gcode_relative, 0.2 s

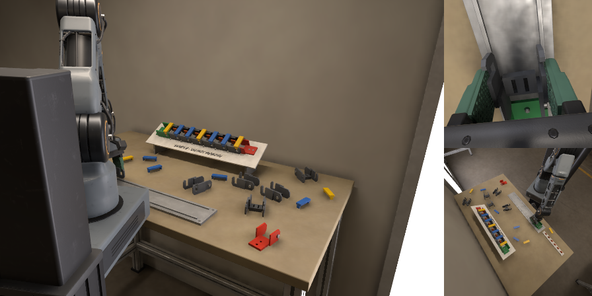R 372 101 53, -8 -19 -98, -93 37 1, 55. Base. Camera -558 -397 489, 94 13 -33, 15 -99 3

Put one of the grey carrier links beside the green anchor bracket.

G91 G1 X-0.3 Y0.0 Z-4.5 A0.0 B0.0 C0.0 S45.2
